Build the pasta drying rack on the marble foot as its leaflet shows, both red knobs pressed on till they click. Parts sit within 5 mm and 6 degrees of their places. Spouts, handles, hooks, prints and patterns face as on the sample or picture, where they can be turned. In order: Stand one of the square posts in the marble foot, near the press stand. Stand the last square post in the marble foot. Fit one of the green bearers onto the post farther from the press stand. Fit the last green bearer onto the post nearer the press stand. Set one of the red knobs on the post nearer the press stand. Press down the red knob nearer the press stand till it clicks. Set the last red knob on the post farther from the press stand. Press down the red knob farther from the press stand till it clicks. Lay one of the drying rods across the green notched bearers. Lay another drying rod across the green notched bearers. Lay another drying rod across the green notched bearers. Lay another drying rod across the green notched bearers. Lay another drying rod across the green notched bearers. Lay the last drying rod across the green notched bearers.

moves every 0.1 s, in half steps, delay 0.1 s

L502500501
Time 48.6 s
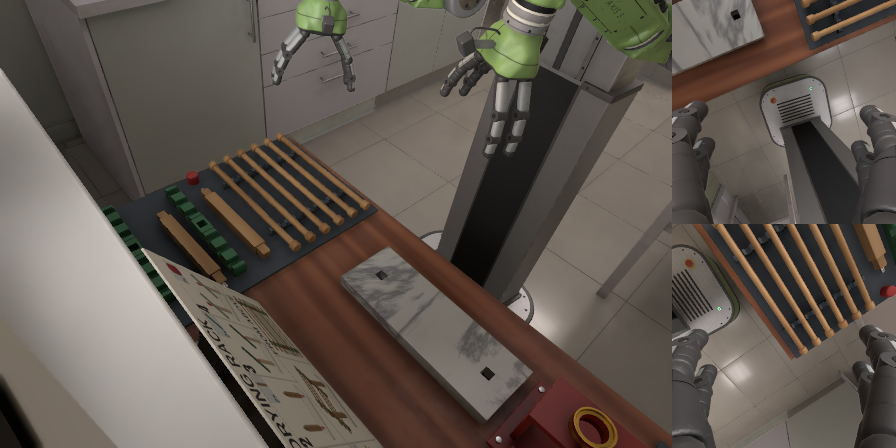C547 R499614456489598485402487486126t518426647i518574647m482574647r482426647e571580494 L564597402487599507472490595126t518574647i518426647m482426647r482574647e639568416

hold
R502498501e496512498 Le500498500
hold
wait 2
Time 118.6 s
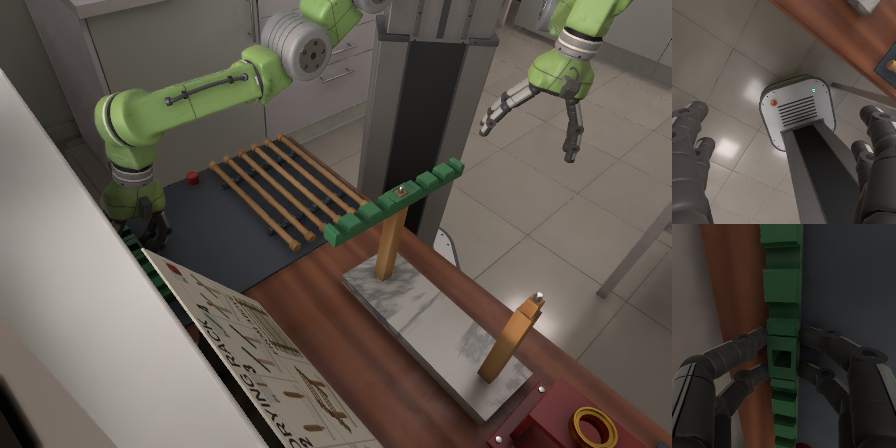C547 R422659381482597484574524563022t518481646i518519646m482519647r482481646e492591442 L593612411488599493405490531126t518574647i518426647m482426647r482574647e624583481

Rm500468484
hold
Rt500520491r500529486
hold
R500490502
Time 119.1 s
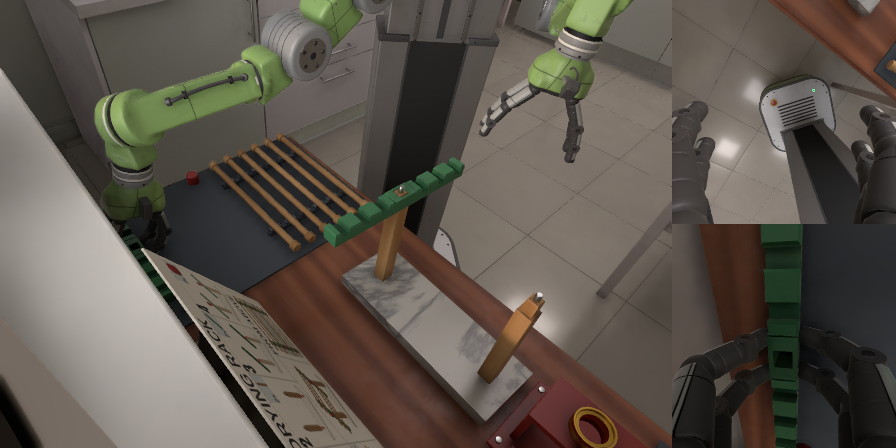C547 R422659381481597484574524563020t518483646i518518646m482518646r482483646e492591442 L593612411488599493405490531126t518574647i518426647m482426647r482574647e624583481

R500478502
R511464508
R529454520504498499500
R547444532508494501500
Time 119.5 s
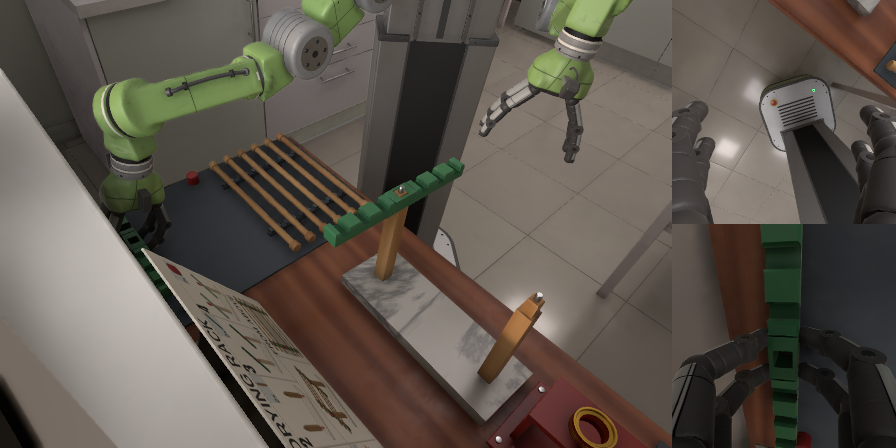C547 R424654382481597484573524563020t518483646i518518646m482518646r482483646e493590443 L593612411488599494405490531126t518574647i518426647m482426647r482574647e624583481

R560430538510492503500
R565420533511490505500
R567412519511488507500
R565410501509486507500e532486510 Le500498500
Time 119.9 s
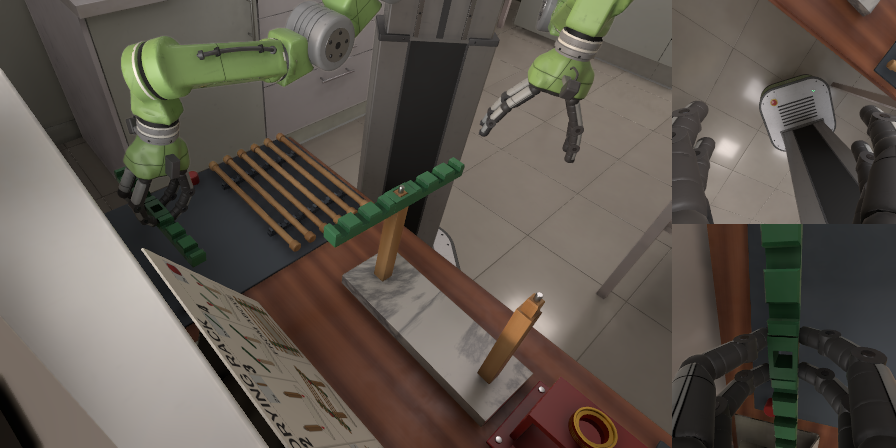C547 R436639389479597490569522569020t518483646i518518646m482518646r482483646e502589449 L593612411488599493405490531126t518574647i518426647m482426647r482574647e624583481

R562412481507486509500
R559416463503484510500
R561422449501484510500
R562428441499484508500
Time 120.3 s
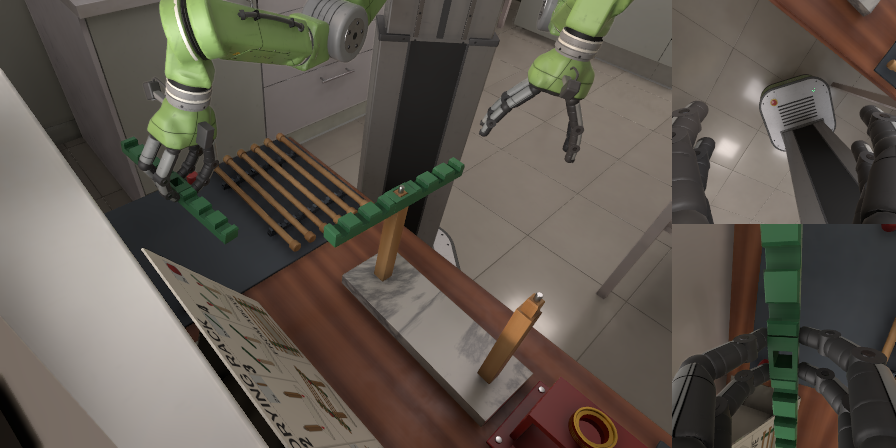C547 R447623385474596491560524576020t518483646i518518646m482518646r482483646e508586450 L593612411488599494405490531126t518574647i518426647m482426647r482574647e624583481

R564436436497484508500
R565442434495482507500
R569448434493482505500
R573452433493482505500
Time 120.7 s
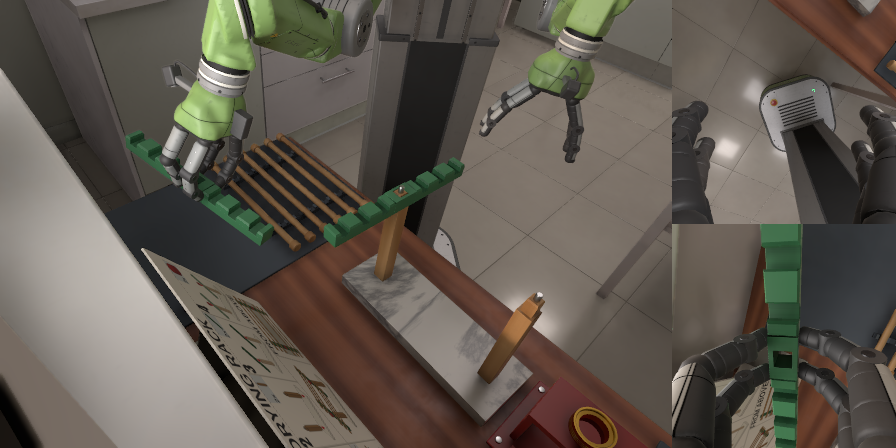C547 R462608370468594485547530583020t518483646i518518646m482518646r482483646e510581445 L593612411488599493405490531126t518574647i518426647m482426647r482574647e624583481

R576456435492482503500
R578458436494482503500
R580462438494482501500
R584464440494480501500
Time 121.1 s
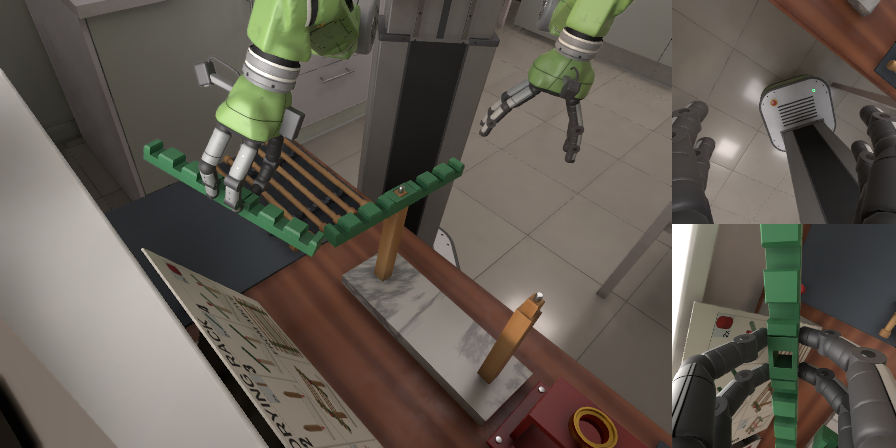C547 R476601357468592478537534587020t518483646i518518646m482518646r482483646e513577438 L593612411488599493405490531126t518574647i518426647m482426647r482574647e624583481

R587468441494480501500
R589472445496480499500
R592474449495478497500
R594476452498478498500
